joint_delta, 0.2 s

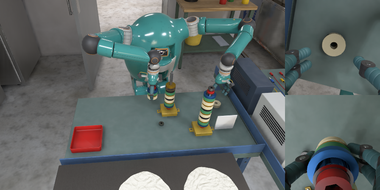R joints 117 72 -93 127 -79 75 104, 387 -168 140, -1 0 -100, -88 47 0, 47, tips 0 -33 145, 12 31 146, -12 32 147. L joints 105 74 -90 112 -85 73 -29, 460 228 84, 0 0 -100, 2 -100 0, 68, tips 0 43 145, 12 -42 147, -12 -42 147. Torso joints 437. Base. Camera 1254 -534 913, -73 26 -64, 34 94 -1

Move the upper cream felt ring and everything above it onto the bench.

R440497474513422459513485t500519495i500486497m500486497 L500500500500500500500501t500500500i500500500m500500500
